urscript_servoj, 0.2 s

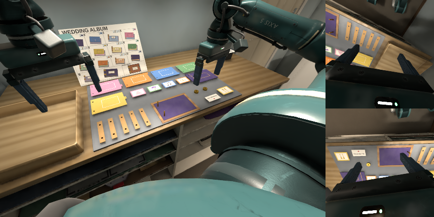R joints 26 96 -7 114 -77 105 -156, 327 -438 192, 0 0 -100, 0 100 0, 110. L joints 116 10 -91 85 -65 95 -104, 416 -22 246, 0 0 -100, 0 100 0, 110. Torso joints 346. Base. Head -38 44. Camera 94 -49 437, 57 -44 -70, -61 -79 0
servoj([0.4454, 1.6764, -0.1149, 1.9849, -1.3435, 1.8326, -2.7267]) # right
rq_move(0) # right
servoj([2.0254, 0.1704, -1.5880, 1.4828, -1.1290, 1.6665, -1.8097]) # left
rq_move(0) # left
set_torso([0.346])
set_base([0.000, 0.000, 0.0000])
set_head([-0.6561, 0.7765])

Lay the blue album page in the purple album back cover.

servoj([0.4399, 1.6723, -0.1094, 1.9820, -1.3463, 1.8353, -2.7279]) # right
servoj([2.0247, 0.1677, -1.5888, 1.4791, -1.1293, 1.6673, -1.8110]) # left
set_base([0.001, -0.015, -0.0101])
